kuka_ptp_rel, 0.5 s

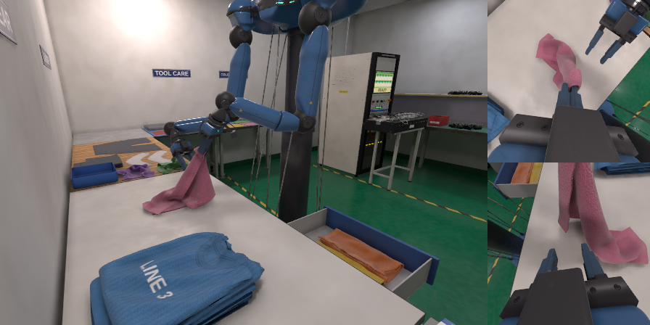R joints 21 3 81 41 -103 -117, 409 -192 920, -5 70 -71, 99 12 5, 48. L joints -29 -3 114 15 -85 -32, 420 -42 1032, 25 -43 -87, -89 -46 -2, 4. Torso joints 845. Base. Camera 898 840 1278, -59 -75 -29, -78 62 -1

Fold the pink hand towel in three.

R: PTP_REL {A1 -5.53, A2 4.60, A3 -17.79, A4 5.73, A5 3.22, A6 -5.80}
R: GRIP(43.9)
L: PTP_REL {A1 -0.02, A2 -0.04, A3 0.05, A4 -0.01, A5 0.01, A6 0.02}
L: GRIP(0.0)
